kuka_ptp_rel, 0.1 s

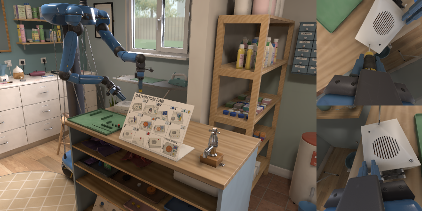R joints -40 -23 108 -41 -52 59, 405 -93 74, 76 -4 -65, -5 -100 0, 14. L joints -37 54 38 0 -93 -123, 583 -167 205, -1 0 -100, -34 94 1, 33. Torso joints 832. Base. Camera 1185 -1917 639, -24 92 -30, 97 26 2

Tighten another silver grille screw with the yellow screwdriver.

R: PTP_REL {A1 0.07, A2 0.00, A3 0.00, A4 0.05, A5 0.05, A6 -0.07}
L: PTP_REL {A1 0.05, A2 -0.09, A3 0.13, A4 0.08, A5 0.01, A6 7.13}
L: GRIP(0.0)
